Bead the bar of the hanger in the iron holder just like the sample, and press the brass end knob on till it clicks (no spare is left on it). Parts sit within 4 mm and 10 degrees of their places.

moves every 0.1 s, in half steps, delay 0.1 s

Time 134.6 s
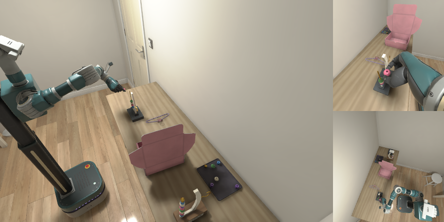C541 R408689539553580528547500412009t515530624i516563625m507545563r490543555l478542551e384621474

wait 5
R497500501
hold
hold
hold
R509498505
R519498511498500499500
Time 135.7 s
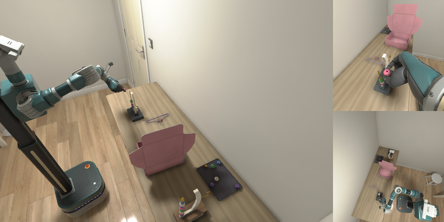C541 R408689539553580529547500412009t515530624i516563625m507545563r490543555l478542551e384621474

R527500514
R526500516
R523500513
R520502510
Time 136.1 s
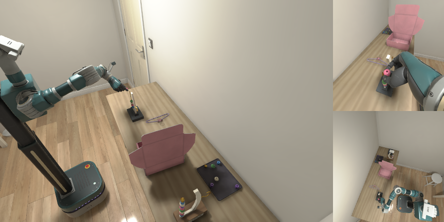C541 R414689542553580528547500412009t515530624i516563625m507545563r490543555l478542551e384623476

R511504504
R506506500
R501506498
R501508498
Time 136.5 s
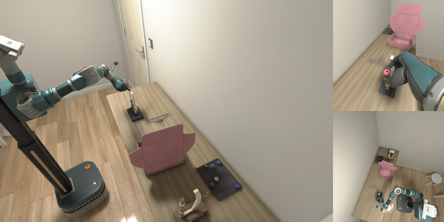C541 R417690543553580528547500412009t515530624i516563625m507545563r490543555l478542551e383624476

R500508500
R502508501
R500506500
R498506499
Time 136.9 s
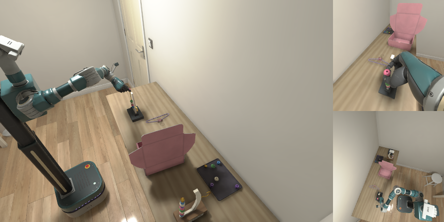C541 R418692543553580528547500412009t515530624i516563625m507545563r490543555l478542551e384625476

hold
hold
hold
R496522500
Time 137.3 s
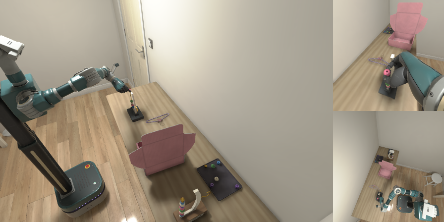C541 R418692543553580528547500412009t515530624i516563625m507545563r490543555l478542551e384625476

R496548500
R496574500
R496582500
R496576500
